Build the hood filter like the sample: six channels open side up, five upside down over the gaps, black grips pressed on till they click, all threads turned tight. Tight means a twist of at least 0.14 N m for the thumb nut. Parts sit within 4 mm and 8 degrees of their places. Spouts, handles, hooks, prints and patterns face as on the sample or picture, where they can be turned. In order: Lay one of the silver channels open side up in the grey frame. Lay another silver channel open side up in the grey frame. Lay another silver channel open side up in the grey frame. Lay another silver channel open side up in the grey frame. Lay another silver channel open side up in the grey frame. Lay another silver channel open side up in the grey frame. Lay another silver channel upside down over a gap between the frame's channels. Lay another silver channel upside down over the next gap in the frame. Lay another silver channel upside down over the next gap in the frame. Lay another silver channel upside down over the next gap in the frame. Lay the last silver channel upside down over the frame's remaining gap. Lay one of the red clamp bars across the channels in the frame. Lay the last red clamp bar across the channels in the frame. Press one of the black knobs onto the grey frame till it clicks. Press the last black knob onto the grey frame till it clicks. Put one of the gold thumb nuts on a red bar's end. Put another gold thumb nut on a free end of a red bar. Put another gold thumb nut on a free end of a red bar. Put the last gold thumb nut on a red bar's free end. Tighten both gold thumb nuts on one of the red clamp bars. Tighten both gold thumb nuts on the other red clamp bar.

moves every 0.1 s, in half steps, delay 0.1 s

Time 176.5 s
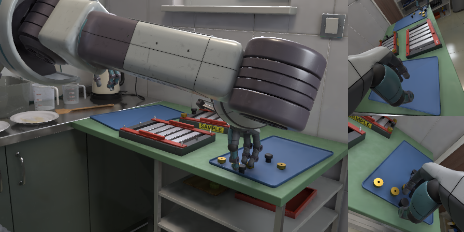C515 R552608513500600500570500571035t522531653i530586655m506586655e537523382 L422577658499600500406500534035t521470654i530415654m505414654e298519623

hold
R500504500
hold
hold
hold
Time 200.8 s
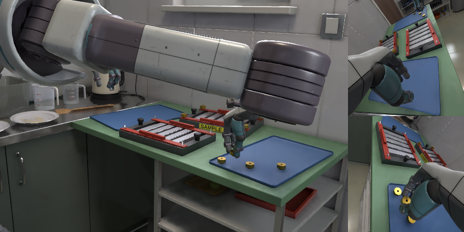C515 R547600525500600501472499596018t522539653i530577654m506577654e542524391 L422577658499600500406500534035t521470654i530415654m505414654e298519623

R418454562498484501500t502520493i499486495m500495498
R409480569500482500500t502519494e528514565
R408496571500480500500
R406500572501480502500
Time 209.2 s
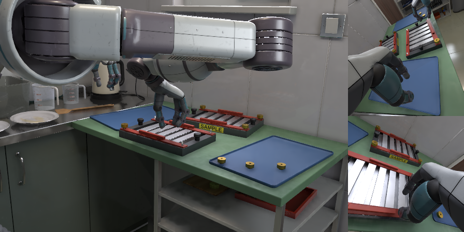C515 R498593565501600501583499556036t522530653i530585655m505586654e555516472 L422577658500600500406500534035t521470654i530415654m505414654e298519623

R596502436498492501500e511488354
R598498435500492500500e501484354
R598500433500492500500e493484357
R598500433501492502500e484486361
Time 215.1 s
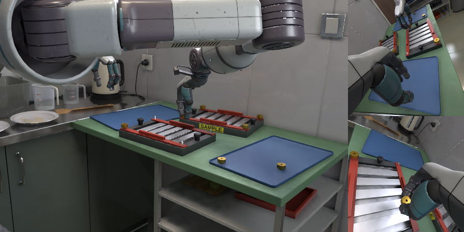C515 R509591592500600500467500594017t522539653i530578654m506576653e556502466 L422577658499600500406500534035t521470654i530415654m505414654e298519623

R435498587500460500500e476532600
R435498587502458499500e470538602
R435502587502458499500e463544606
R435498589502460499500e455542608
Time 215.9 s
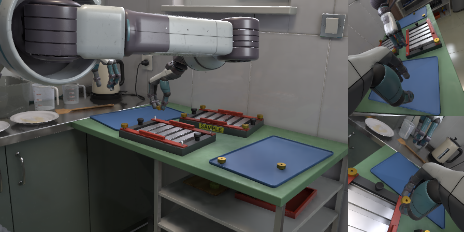C515 R483593627499600501422499562017t522539653i530578654m506576653e541517508 L422578658499600500406499534035t521470654i530415654m505414654e298519623

R494526510500496500500e488520516
Re497508503
R501504498t502513496i499490497m500497499
hold
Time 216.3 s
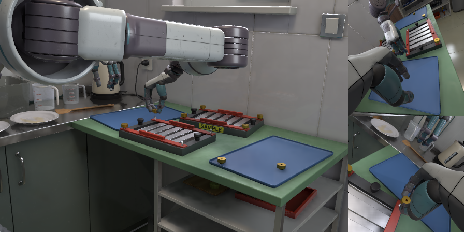C515 R480598631499600500418499557017t522539653i530578654m506576653e537522514 L422577658499600500406500534035t521470654i530415654m505414654e298519623

hold
R499506502499500502500
R498512501497498503500
R500516500
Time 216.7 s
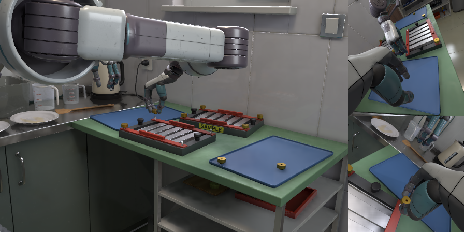C515 R480599631498600500418498557018t522539653i529578654m505576653e537524514 L422578658499600500406500534035t521470654i530415654m505414654e298519623

R500512500
R500512500
R499514498
R499516498
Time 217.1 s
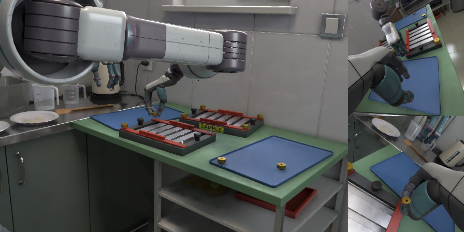C515 R480601631498600499417498556018t522539653i529578654m505576653e536525514 L422578658499600500406500534035t521470654i530415654m505414654e298519623

R500514500
R500508500
R500504500
Rt501517495i500488496m501497499
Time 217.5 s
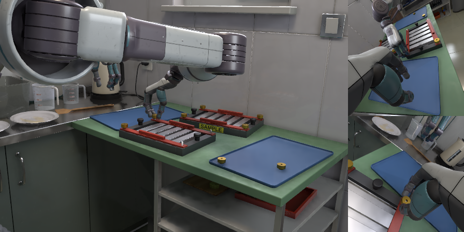C515 R480604631497600499417498556018t522539653i529578654m505576653e536527514 L422577658499600500406500534035t521470654i530415654m505414654e298519623

Rt502519495i500487496m501496499
Rt502521493i500485495m501495498
R500502500500514500500e507474496
R500504500500538500500e516446489
R500504500500556500500i499486495
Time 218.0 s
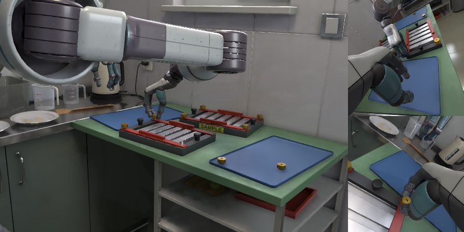C515 R480604631497600499421498561017t522539653i530577654m506576653e537525514 L422578658499600500406500534035t521470654i530415654m505414654e298519623

R500502500500560500500e512418490
R500502500502554499500
R500502500502548499500
R498502499501546502500e491434511
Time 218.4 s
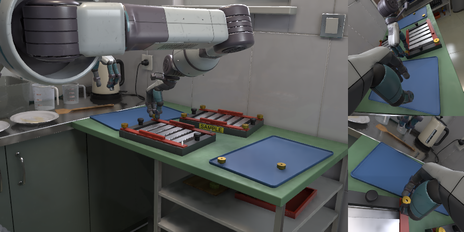C515 R479604631498600500450499587017t521539652i530577654m506576653e539509513 L422577658499600500406500534035t521470654i530415654m505414654e298519623

R498502499500546500500e497472503
R497504497500550500500e509530489
R498504499500554500500e515576479
R498504499500560500500e511602480
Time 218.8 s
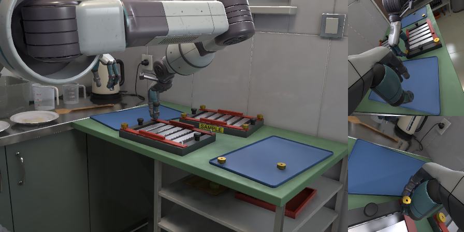C515 R479604630497600501482499598017t521540652i530577654m506577653e539504513 L422578658499600500406500534035t521470654i530415654m505414654e298519623

R500504500499570498500e498594494
R498504501501584498500
R497504503501594498500e468548542
R497504503501598498500t504520494
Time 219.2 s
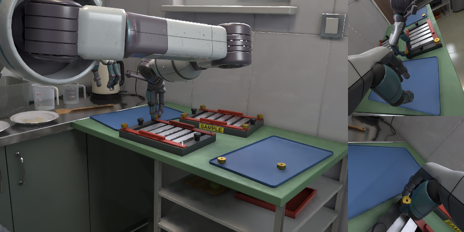C515 R479604631498600502532498595017t521540652i530577654m506577653e539521511 L422577658499600500406500534035t521470654i530415654m505414654e298519623

R497504503499600498500e443530572
R497504503498602499500
R496504501498580499500
R496502499497542497500
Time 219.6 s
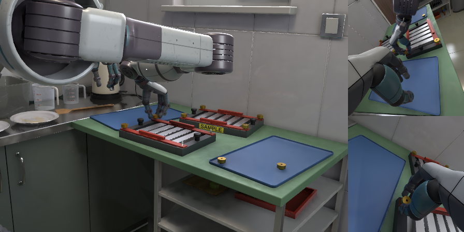C515 R479604631499600504585499553017t521539652i530577654m506577653e529528524 L422577658499600500406500534035t521470654i530415654m505414654e298519623

R499502498497514497500
hold
Rt504518495i500487496m500495499
Rt504519494i500486495
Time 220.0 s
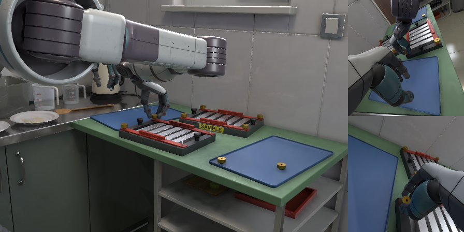C515 R479604631501600503590498543017t522539652i530578654m506576653e524530528 L422577658499600500406500534035t521470654i530415654m505414654e298519623

R500504500t503515496i499489497m500496499
Rt500505499i499496499m500499499
R500504500500498500500t499500500i499500500m500501500
Rt500499500i500501500
Rm500501500
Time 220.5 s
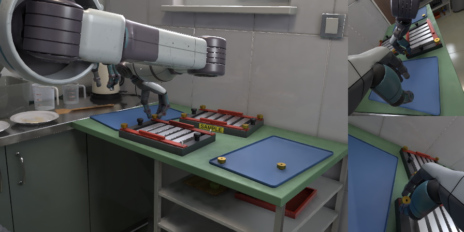C515 R479604631501600503590498543019t522538653i530578654m506577653e524530528 L422577658499600500406500534035t521470654i530415654m505414654e298519623

Rt500499500i500501500m500501500
R500498500t500497500i500503500m500504500
R500478500t500493500i500506500m500507500e502482501
R503458495t500493500i500507500e510470497
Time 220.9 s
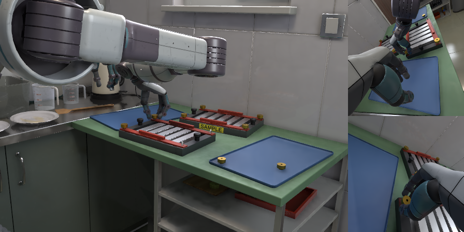C515 R479604631501600503590498544023t522536653i530580655m506579654e524530528 L422578658499600500406500534035t521470654i530415654m505414654e298519623

R519444480500496500500t500496500i500503500m500504501e528462475
R540448458500488500500i500501500m500502501e551464446
R565462436500480500500e571468414
R581486419498476501500e581476390
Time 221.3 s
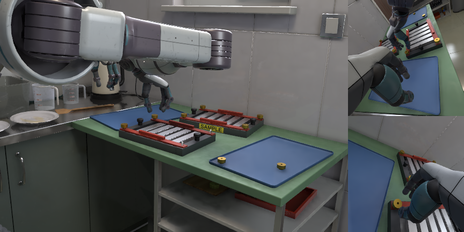C515 R482595628501600503588497547035t521530653i530586654m506585654e530524524 L422577658500600500406500534035t521470654i530415654m505414654e298519623

R590498413499476502500e580482376
R587502411499474502500e574482369
R587500411498474501500e564484366
R585500412498474501500e555486362
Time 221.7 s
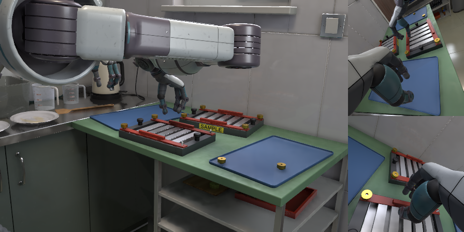C515 R499593611500600503579498561035t521530653i530586654m506585655e545519500 L422577658500600500406500534035t521470654i530415654m505414654e298519623

R587500411498474501500e546488358
R587502411498474501500e536484361
R587502411498474501500e529482357
R586500414501474502500e519482360
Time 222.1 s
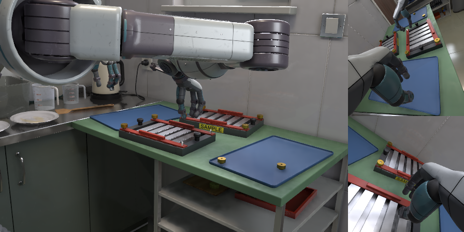C515 R516593593501600502566498575035t521530653i530586654m506585655e555516472 L422578658500600500406500534035t521470654i530415654m505414654e298519623

R588498413501474502500e509484362
R587500411498474501500e502484366
R587498411498474501500e495482371
R586502414498476501500e490482382
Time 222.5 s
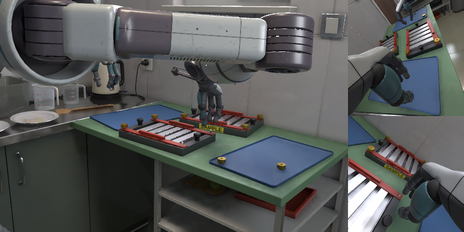C515 R536593574500600501549499587035t521530653i530586654m506585655e557512438 L422577658500600500406500534035t521470654i530415654m505414654e298519623

R586500414500476500500e485482386
R586500414500474500500
R588498413500474500500
R587500411499474502500
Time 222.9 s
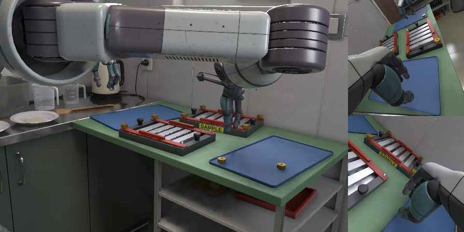C515 R551593558500600501535499594035t521530653i530586654m506585655e555510421 L422578658500600500406500534035t521470654i530415654m505414654e298519623

R587500411498474501500e476494428
R588500413498474501500e478494436
R586502414498474501500e479498446 Le502500501
R584514414498474501500e480510452
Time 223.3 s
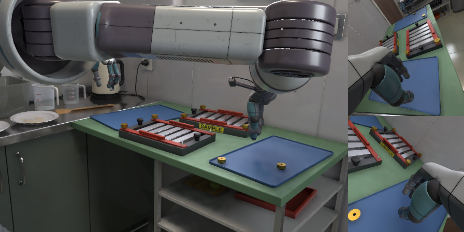C515 R569592541500600501518499598035t521530653i530586654m506585655e550508405 L422577658500600500406500534035t521470654i530415654m505414654e298519623

R578522424499476498500e485512467
R562550433498480501500e494518487
R537550463498488501500
R515544486
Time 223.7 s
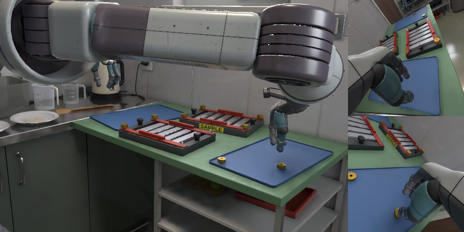C515 R584597525500600501502499600035t521530653i530586654m506585655e547511398 L422577658500600500406500534035t521470654i530415654m505414654e298519623

R502522499
hold
hold
hold
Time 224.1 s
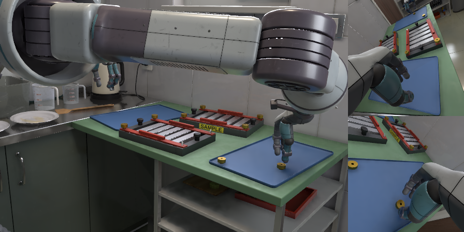C515 R586603523499600500499500600035t521530653i530586654m506585655e547513399 L422578658499600500406500534035t521470654i530415654m505414654e298519623

hold
R501516502
R499530502
R499536502
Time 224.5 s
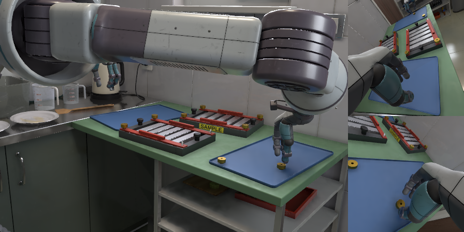C515 R586605523500600500499500600035t521530653i530586654m506585655e547513399 L422577658499600500406500534035t521470654i530415654m505414654e298519623

R500530500
R500524500
R500518500
hold
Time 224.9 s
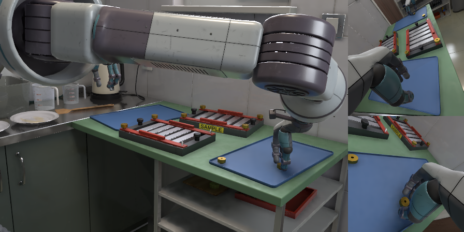C515 R586611524499600500500500600035t521530653i530586654m506585655e548515401 L422578658499600500406500534035t521470654i530415654m505414654e298519623

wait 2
Rt500501500i500499500m500498500
Rt500505500i500495500m500495500
Rt500508500i500492500m500495500
Rt500504500i500495500m500495500
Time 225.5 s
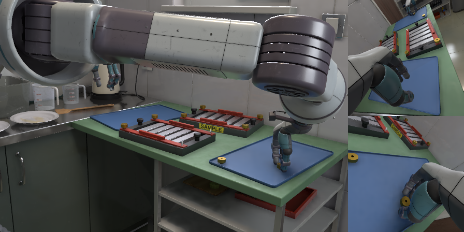C515 R586612524500600500500500600032t522532653i530584655m506584655e548515401 L422577658499600500406500534035t521470654i530415654m505414654e298519623

Rt500503500i500495500m500495500
Ri500498500m500499500
Rt500507498i500495498m500499499
Rt501510498i500494498m500499499
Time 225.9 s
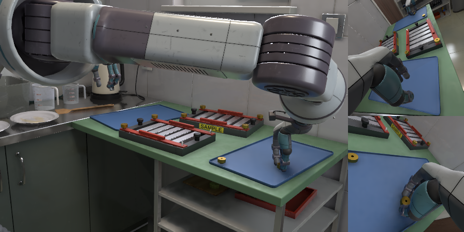C515 R586612524500600500500500600022t521536653i530579655m506578655e548515401 L422578658499600500406500534035t521470654i530415654m505414654e298519623

R500498500
R500482500t501509498i500493498m500497499
R496460501500498500500t501509498i499492498
R483432507502494499500t501510497i499490498m500497499e494480485
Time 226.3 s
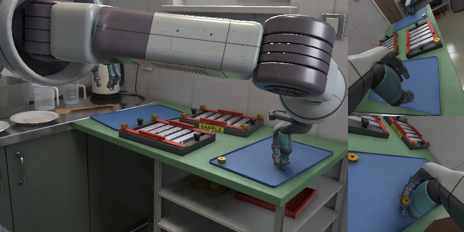C515 R586611524499600500499500600019t521539653i530579654m506578654e548515401 L422578658499600500406500534035t521470654i530415654m505414654e298519623

R464420512500488500500t502513496i499489497m500496499e494476485
R440420523500478500500t502515496i500488497e499476496
R417442531498470501500t502517495i500486496m501496499e504482507
R401464538500466500500t502520494i500485495m501495498
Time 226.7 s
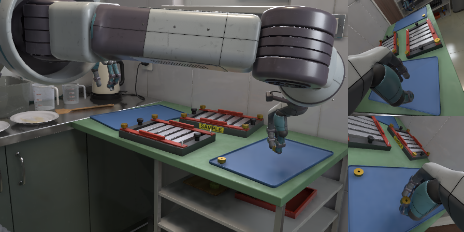C515 R580596526500600500491500600018t521539653i530578655m505576654e547511398 L422578658499600500406500534035t521470654i530415654m505414654e298519623

R393486540499464502500i499485495
R391498541499462502500
R391500541501460502500t503519494i499486495
R389502541501460502500e518502549
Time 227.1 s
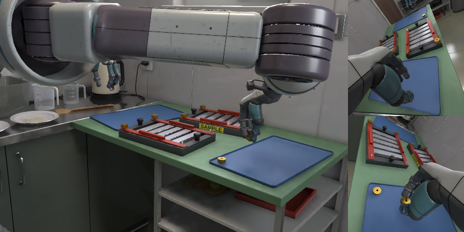C515 R559592533500600500467500594018t521539653i530578655m506576654e549510403 L422577658499600500406500534035t521470654i530415654m505414654e298519623

R391502541501460502500e519496553
R392498543500462500500t502518494m500496498e520496563
R391502541498462501500e520502565
R389500541499462502500e520504571
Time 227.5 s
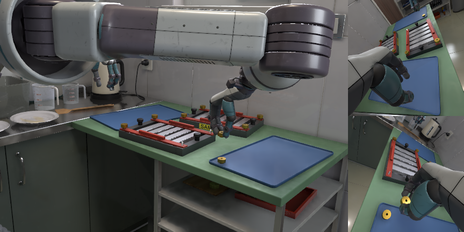C515 R537592541500600500443500582018t521539653i530577654m506576654e552510413 L422578658499600500406500534035t521470654i530415654m505414654e298519623

R392504538499462502500t503519494m500495498e519504574
R399508539501464502500e515508577
R412522533501470502500t503520494i499485495e512516571
R443532520501480502500e506520552
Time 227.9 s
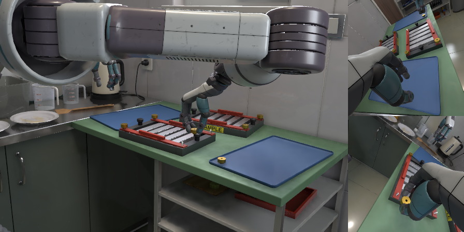C515 R515592549500600500423500564017t521539652i530577654m505576653e556511428 L422577658499600500406500534035t521470654i530415654m505414654e298519623

R475532509e503516524
R496520501500498500500e501506510
hold
hold
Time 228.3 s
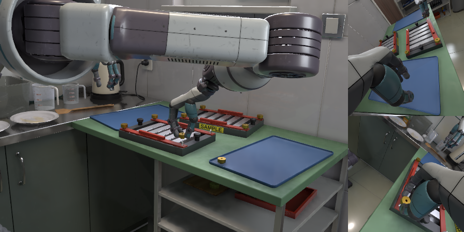C515 R508598552500600499418500557017t521539653i530577654m505576653e557514435 L422578658499600500406500534035t521470654i530415654m505414654e298519623

hold
hold
R502506499501500502500
R502512499501500504500
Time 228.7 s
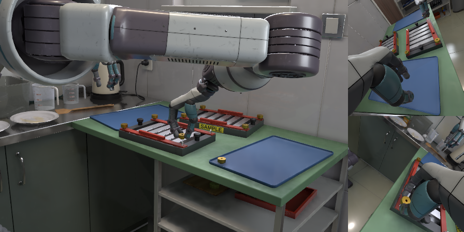C515 R508598552500600499418500557017t521539653i530577654m505576653e557514435 L422578658499600500406500534035t521470654i530415654m505414654e298519623

R502514499
R500512500
R500510500
R500514500
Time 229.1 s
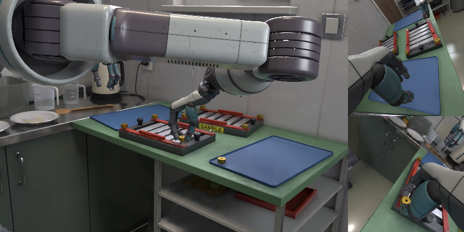C515 R508601552498600500418498557017t521539653i530577654m505576653e557516435 L422578658499600500406500534035t521470654i530415654m505414654e298519623

R500514500
R500514500
R500508500
hold
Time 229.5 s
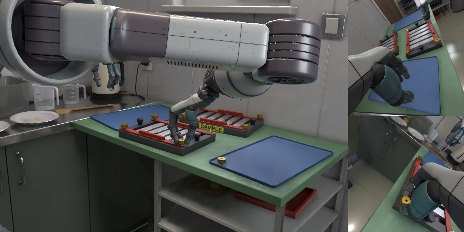C515 R508603552498600500418499557017t522539653i530577654m505576653e557517435 L422578658499600500406500534035t521470654i530415654m505414654e298519623

hold
R500504500500526500500
R500504500500554500500e496480464
R499504498502568499500
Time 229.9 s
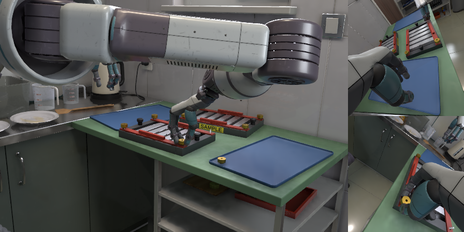C515 R508604552498600500424499565017t522539653i530577654m505575653e557517434 L422578658499600500406500534035t521470654i530415654m505414654e298519623

R499504496502566499500t502519494i500486495m501497499
R497504497500562500500e494506464
R498504499500560500500e492534463
R499504498500560500500
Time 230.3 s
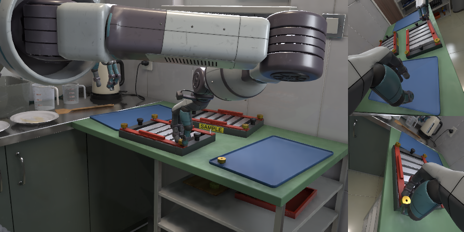C515 R507604552498600500460499592017t521539652i531577654m506576653e556514427 L422578658500600500406500534035t521470654i530415654m505414654e298519623

R499504498502562499500t504521493i499485495m500495498
R498504499502562499500
R498504499501568498500
R498504501499578498500
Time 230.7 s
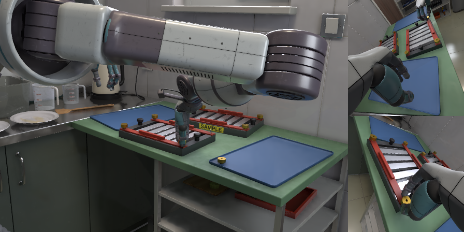C515 R507603551498600501501499600017t521539652i531577654m506576653e554521422 L422577658500600500406500534035t521470654i530415654m505414654e298519623

R499504502499588498500
R499504502501594498500e503554570
R499504502501600498500
R499504502499602498500e500558612
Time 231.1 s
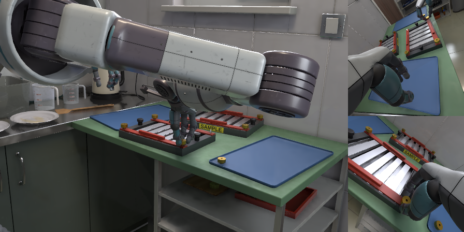C515 R507603552499600502558499582017t521539652i531577654m506576653e554532429 L422577658499600500406500534035t521470654i530415654m505414654e298519623

R499504502499590498500
R498502501499554496500
R500502500497522497500t505520494
hold
